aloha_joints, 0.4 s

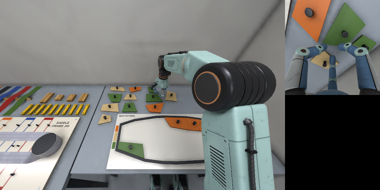R joints -9 27 76 -3 63 6, 562 81 68, 5 -1 -100, 100 7 5, 31, tips 0 -24 147, 20 12 146, -20 12 147. Torso joints 131. Base. Head 0 46. Camera 67 210 562, 70 0 -72, 0 -100 0
[-0.153, 0.463, 1.331, -0.054, 1.096, 0.107, 0.22, 0.000, -0.024, 0.147, 0.020, 0.012, 0.146, -0.020, 0.012, 0.147, 0.131, 0.000, 0.000, 0.000, 0.001, 0.802]

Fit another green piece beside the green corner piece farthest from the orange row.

[-0.185, 0.767, 0.776, -0.044, 1.322, 0.178, 0.22, 0.000, -0.024, 0.147, 0.020, 0.012, 0.147, -0.021, 0.013, 0.147, 0.131, 0.000, 0.000, 0.000, 0.000, 0.802]
